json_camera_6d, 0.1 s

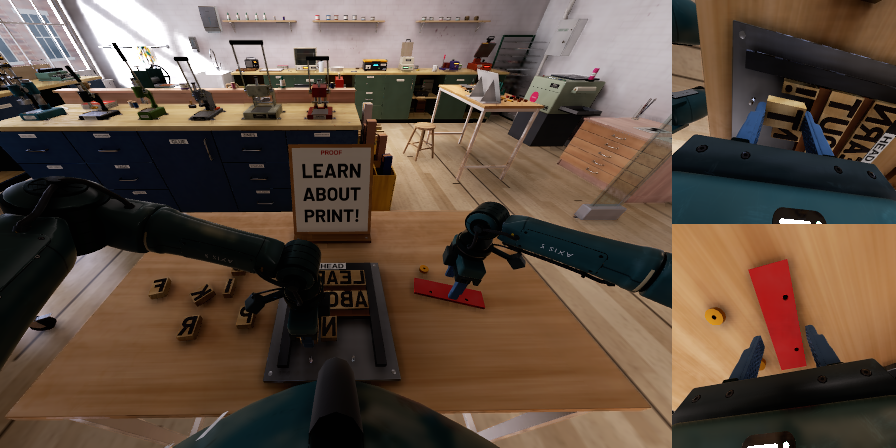R 299 153 577, 0 77 64, -26 62 -74, 59. L -56 221 477, 0 76 64, -1 -64 76, 48. Base. Head 0 40. Camera 533, 0 -77 -64
{"right": {"position": [0.299, 0.153, 0.577], "rotation": [0.965, 0.168, -0.202, -0.262, 0.619, -0.741], "gripper": 0.059}, "left": {"position": [-0.056, 0.221, 0.477], "rotation": [-1.000, 0.008, -0.008, -0.012, -0.645, 0.764], "gripper": 0.048}, "base": [0.000, 0.000, 0.000], "head": [0.000, 0.700]}

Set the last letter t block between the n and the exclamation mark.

{"right": {"position": [0.299, 0.153, 0.576], "rotation": [0.965, 0.168, -0.202, -0.262, 0.619, -0.740], "gripper": 0.059}, "left": {"position": [-0.056, 0.232, 0.485], "rotation": [-1.000, 0.005, -0.002, -0.005, -0.645, 0.764], "gripper": 0.042}, "base": [0.000, 0.000, 0.000], "head": [0.000, 0.700]}
